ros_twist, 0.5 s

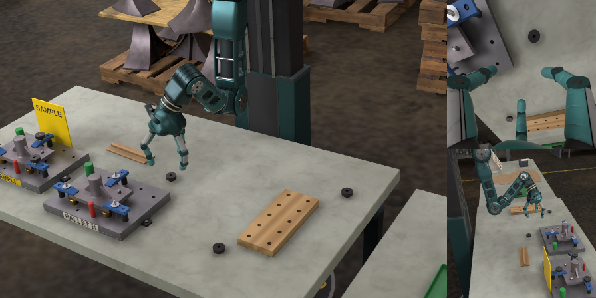R 367 -23 126, 0 -1 -100, -66 75 -1, 85, tips 0 -56 152, 42 24 153, -42 24 153. Base. Camera 1514 1020 1080, -68 -51 -52, -56 82 -8

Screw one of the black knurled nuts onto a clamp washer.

twist: {linear: {x: -0.110, y: 0.205, z: -0.014}, angular: {x: -0.01, y: 0.00, z: 0.66}}
gripper: {position: 0.050}
thumb: {thumb_x: 0.000, thumb_y: 0.034, thumb_z: 0.000}
index: {index_x: -0.020, index_y: -0.011, index_z: 0.000}
middle: {middle_x: 0.020, middle_y: -0.011, middle_z: 0.000}
cmd_vel: {linear: {x: 0.000, y: 0.000}, angular: {z: 0.000}}
